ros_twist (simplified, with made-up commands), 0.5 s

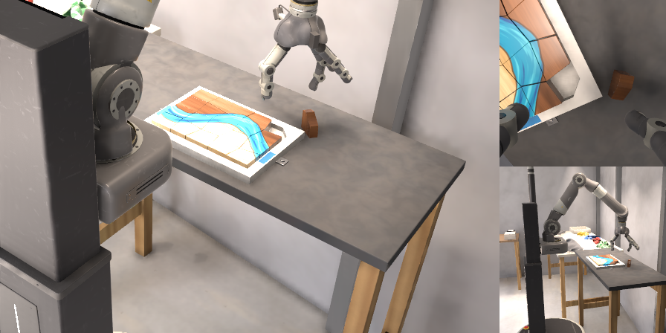R 576 -100 139, -2 -2 -100, 87 -49 -1, 99, tips 0 -68 176, 30 124 157, 0 55 178, -30 125 157. Base. Camera -679 -729 926, 70 40 -59, 55 -83 9

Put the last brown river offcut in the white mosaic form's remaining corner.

twist: {linear: {x: 0.025, y: -0.014, z: -0.022}, angular: {x: -0.05, y: 0.03, z: -0.75}}
gripper: {position: 0.070}
thumb: {thumb_x: 0.000, thumb_y: 0.026, thumb_z: 0.000}
index: {index_x: 0.000, index_y: 0.000, index_z: 0.000}
middle: {middle_x: 0.000, middle_y: -0.017, middle_z: 0.000}
ring: {ring_x: 0.000, ring_y: 0.000, ring_z: 0.000}
cmd_vel: {linear: {x: 0.000, y: 0.000}, angular: {z: 0.000}}
